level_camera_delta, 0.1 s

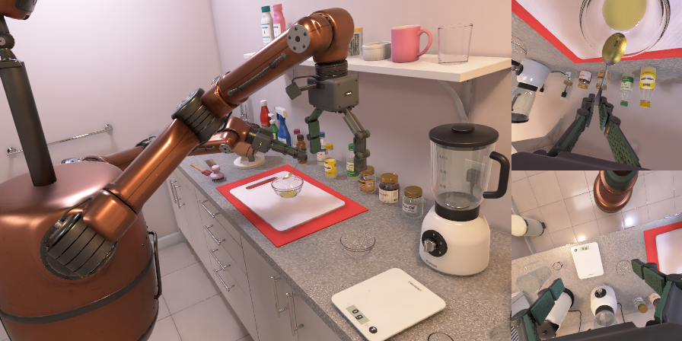R 131 322 759, 0 100 0, -45 0 89, 138. L 97 522 1335, 88 45 -13, 14 0 99, 12. Camera 702, -5 39 92, 99 14 0

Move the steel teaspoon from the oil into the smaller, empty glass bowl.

R500500500 L505501495501500504488
